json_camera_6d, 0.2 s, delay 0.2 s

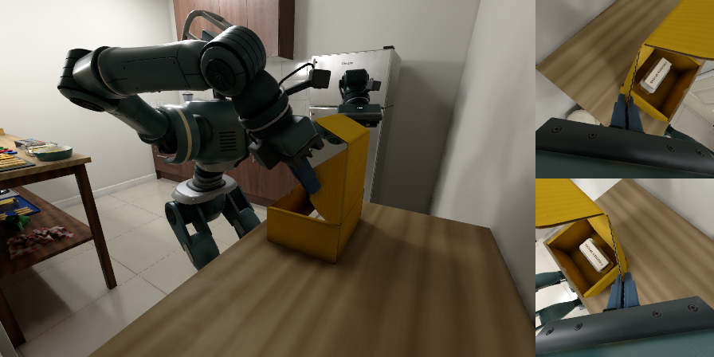R 69 9 383, 52 69 51, 46 28 -84, 2. L 242 -78 627, -3 96 -27, -100 -1 9, 2. Base. Camera 313, 0 -94 -33
{"right": {"position": [0.069, 0.009, 0.383], "rotation": [0.720, -0.672, 0.175, 0.463, 0.277, -0.842], "gripper": 0.002}, "left": {"position": [0.242, -0.078, 0.627], "rotation": [-0.084, -0.273, -0.958, -0.996, -0.010, 0.090], "gripper": 0.002}, "base": [0.000, 0.000, 0.000]}

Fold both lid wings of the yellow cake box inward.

{"right": {"position": [0.063, 0.004, 0.396], "rotation": [0.778, -0.628, 0.036, 0.294, 0.312, -0.903], "gripper": 0.000}, "left": {"position": [0.231, -0.077, 0.625], "rotation": [0.086, -0.282, -0.956, -0.993, 0.052, -0.105], "gripper": 0.000}, "base": [0.000, 0.000, 0.000]}
